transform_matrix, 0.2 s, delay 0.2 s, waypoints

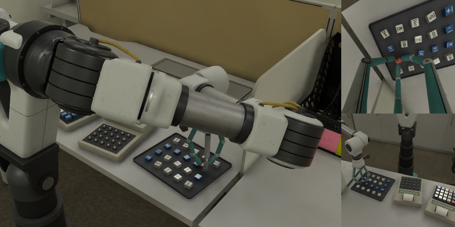R 458 -202 31, 0 0 -100, 82 57 0, 20, tips 0 -16 199, 13 8 199, -15 9 199. Camera -344 -670 821, 67 50 -55, 61 -79 1
matrix: -0.573 0.820 0.005 0.458 0.820 0.573 0.001 -0.202 -0.002 0.005 -1.000 0.031; gripper: 0.020; thumb: 0.000 -0.016 0.199; index: 0.013 0.008 0.199; middle: -0.015 0.009 0.199

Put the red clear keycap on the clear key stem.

matrix: -0.853 0.522 -0.005 0.446 0.522 0.853 0.000 -0.105 0.004 -0.002 -1.000 0.061; gripper: 0.005; thumb: 0.000 -0.014 0.198; index: 0.010 0.006 0.198; middle: -0.011 0.006 0.197
